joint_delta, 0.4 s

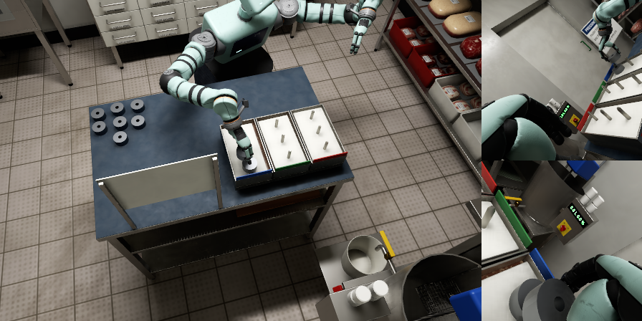R joints 112 82 -68 76 112 -89 52, 677 -376 1005, 0 1 -100, 100 -5 0, 47, tips 12 9 105, 18 70 105, 3 69 105. L joints 89 70 -14 96 126 -91 25, 585 193 1117, 27 -34 -90, -55 71 -43, 24, tips 12 -21 105, 18 -57 105, 4 -57 105. Torso joints 95. Base. Camera 1218 -752 2075, -42 28 -87, 55 83 0

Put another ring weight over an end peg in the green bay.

R521398511421519512401485t502531492i500479496m501490498 L506502500499503497503500t500499500i500500500m500500500 T498 B500500500
